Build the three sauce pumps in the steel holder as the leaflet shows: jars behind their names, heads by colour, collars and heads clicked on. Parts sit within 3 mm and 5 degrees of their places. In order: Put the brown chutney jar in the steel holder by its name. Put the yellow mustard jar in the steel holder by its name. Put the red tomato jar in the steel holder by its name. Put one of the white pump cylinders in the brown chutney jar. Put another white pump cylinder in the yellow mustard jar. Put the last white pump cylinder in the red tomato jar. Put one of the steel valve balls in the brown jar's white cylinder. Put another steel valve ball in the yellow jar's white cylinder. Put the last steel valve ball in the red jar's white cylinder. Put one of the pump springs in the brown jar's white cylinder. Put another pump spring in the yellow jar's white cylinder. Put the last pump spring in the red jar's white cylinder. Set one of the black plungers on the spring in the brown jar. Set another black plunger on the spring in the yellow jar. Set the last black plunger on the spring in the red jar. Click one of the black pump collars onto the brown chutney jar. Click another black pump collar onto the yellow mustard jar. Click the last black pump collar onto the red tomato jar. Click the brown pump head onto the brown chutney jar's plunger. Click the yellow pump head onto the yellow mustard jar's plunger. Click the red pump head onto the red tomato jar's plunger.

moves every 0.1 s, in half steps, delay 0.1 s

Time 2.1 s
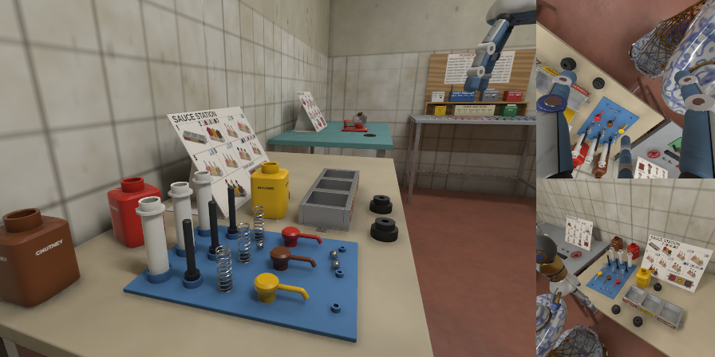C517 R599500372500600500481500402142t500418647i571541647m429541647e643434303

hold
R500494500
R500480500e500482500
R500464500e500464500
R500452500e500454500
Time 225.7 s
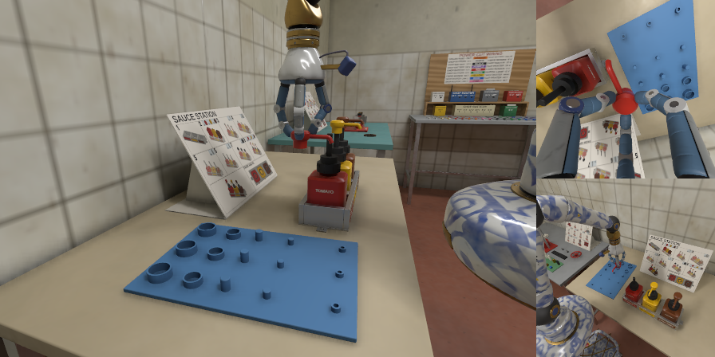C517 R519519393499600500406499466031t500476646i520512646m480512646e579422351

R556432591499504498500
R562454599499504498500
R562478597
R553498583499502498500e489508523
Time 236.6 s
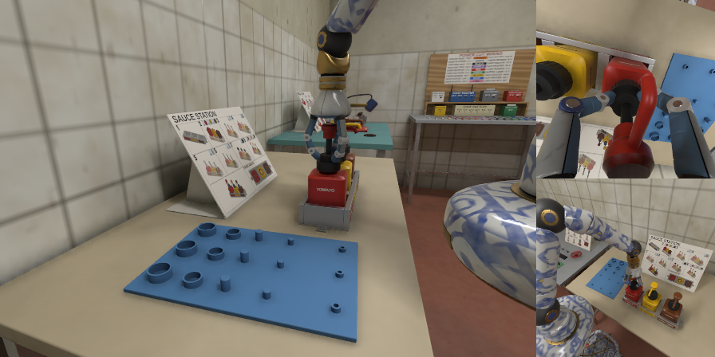C517 R539539421500600500438500421034t500476645i523513645m478513646e574427365

R503498501
Ri469482480
R503498501
R501500502
R500504500
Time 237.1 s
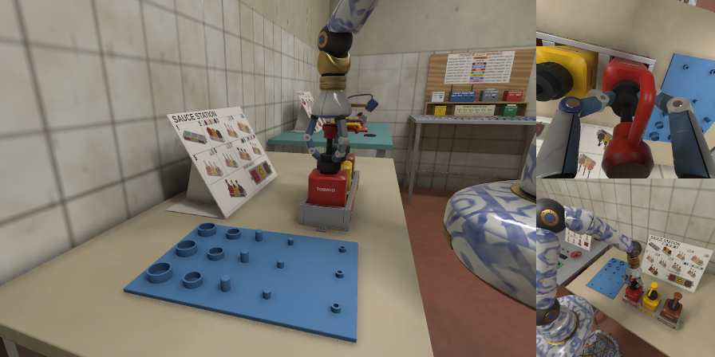C517 R539540421500600500438500421034t500476645i523513645m478513646e574427365

R500504500e491504495
R502502499e493502494
Re497500499
hold
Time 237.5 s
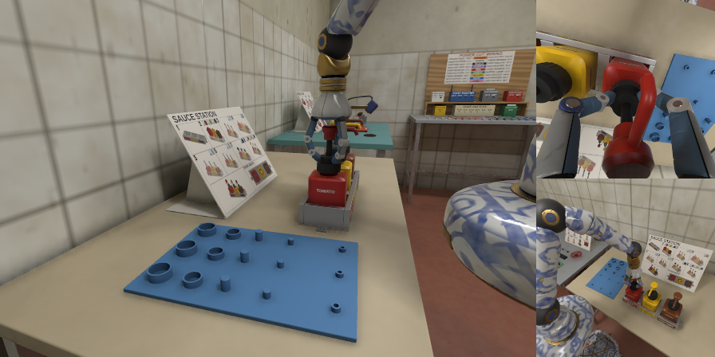C517 R539540421500600500438500421034t500476645i523513645m478513646e573428365

hold
hold
R502496499500504500500
R503494501501508502500
R503494501i468483480m532482479
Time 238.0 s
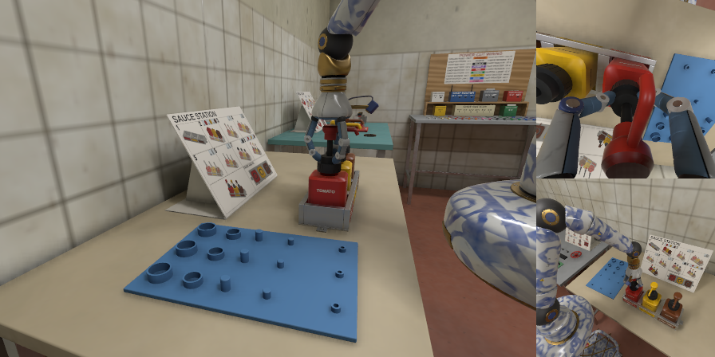C517 R539540421500600500437500422034t500476645i523513645m479513646e573428365

R503498501500504500500
R500502500
R500504500500500500500
hold
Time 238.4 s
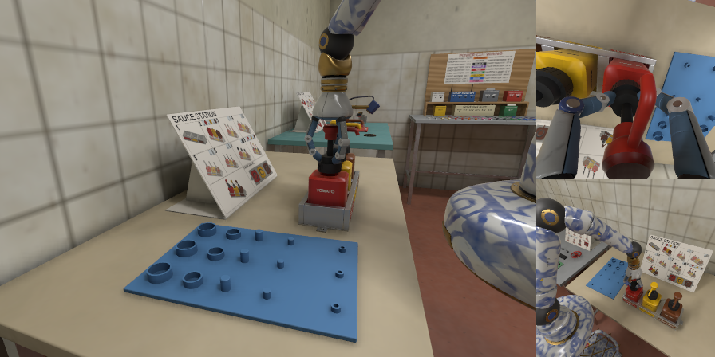C517 R539541421499600500435500424034t500476645i522514645m479514646e573428365

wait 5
R500502500
hold
hold
R502500499t500519491i475486486m525486485
Rt500507498i491495497m509495497
Rt500499500i500500501m500500501
Rt500499500i501501500m499501500
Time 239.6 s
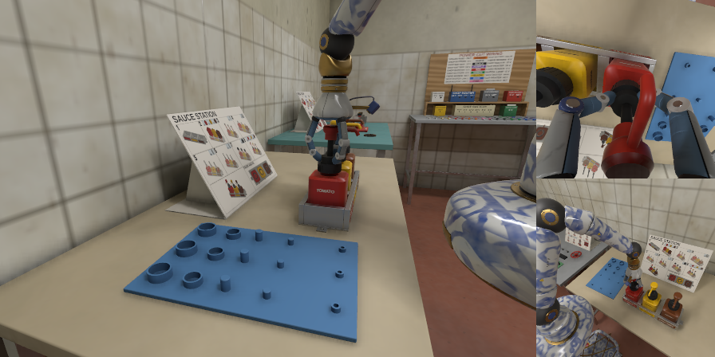C517 R540541421499600500435500424035t500476646i523514646m478514646e573428365

Rt500498500i501501500m499501500
R500498500i502501499m499501499
R500482500t500494500i505503500m496502500
R500460500t500490500i509504500m491504500
R502434499t500491500i507503500m492504500
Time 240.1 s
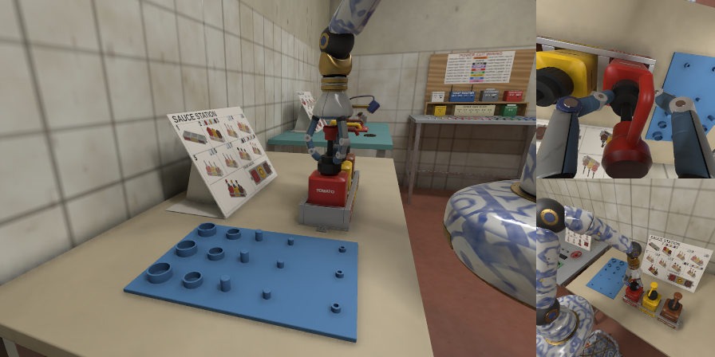C517 R540539421499600500435500424043t500472646i526516646m475516646e574427365

R502416499t500494500i504502500m495502500
R500406500
R500404500i501500501
R503404496
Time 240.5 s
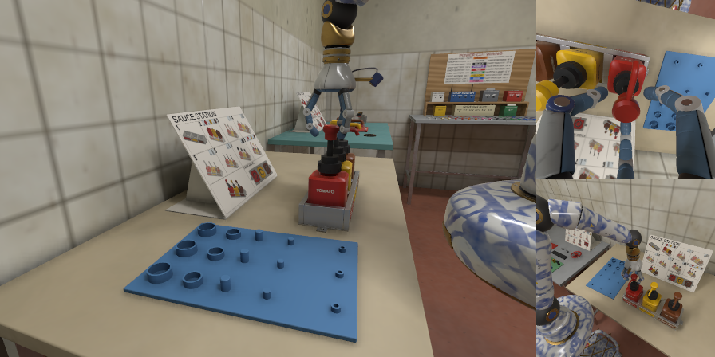C517 R540523421499600501435500424059t500463646i532519646m468519646e582422361

R511408490
R530418475
R547432455
R557450444
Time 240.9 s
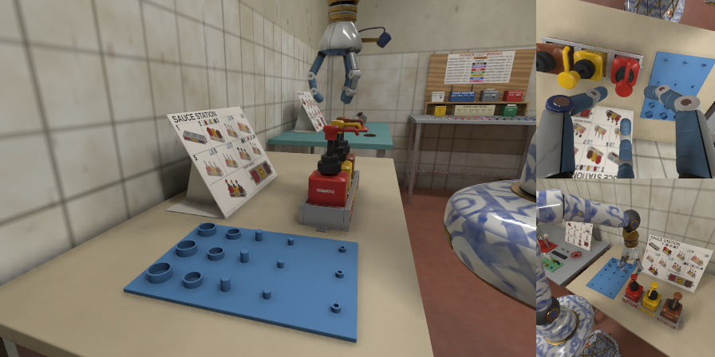C517 R542504418499600501435500424060t500462646i533519647m468519646e593418357

R557466444
R547478455
R534486468
R516494483
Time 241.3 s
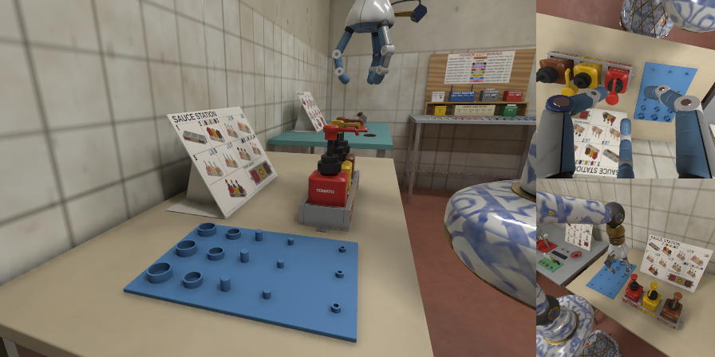C517 R554495408498600501435500424060t500462646i533519647m468519646e613414353

hold
R499500498
hold
R500498500
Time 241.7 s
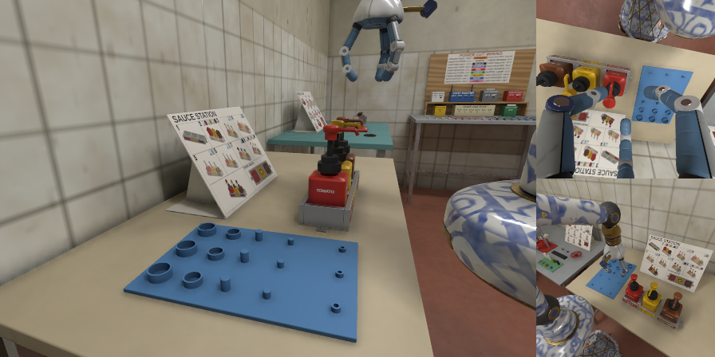C517 R556495405499600501435500424060t500462646i533519647m468519646e616414352

hold
hold
hold
hold
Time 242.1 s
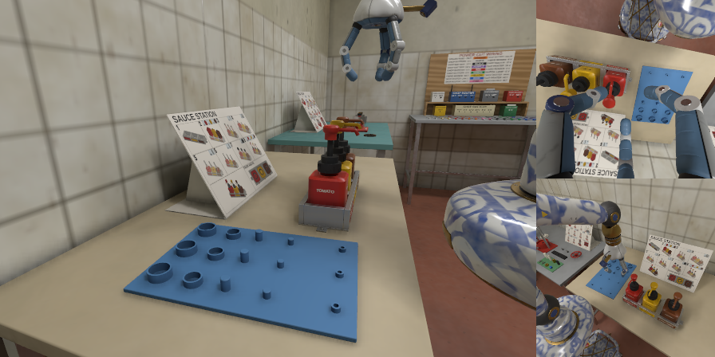C517 R556494405499600500435500424060t500462646i533519647m468519646e616414352

R500500500
hold
hold
hold
